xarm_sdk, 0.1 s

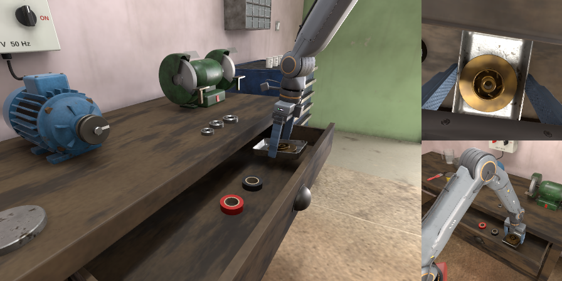R 544 324 67, 9 10 -99, 71 -71 0, 109. Camera -143 657 409, 91 -13 -39, -16 -99 -5
arm.set_servo_cartesian([543.5, 323.8, 67.4, -179.8, -7.6, 45.0])
arm.set_gripper_position(725)

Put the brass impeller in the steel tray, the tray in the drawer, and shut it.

arm.set_servo_cartesian([542.4, 321.9, 47.6, -179.6, -13.0, 45.0])
arm.set_gripper_position(618)
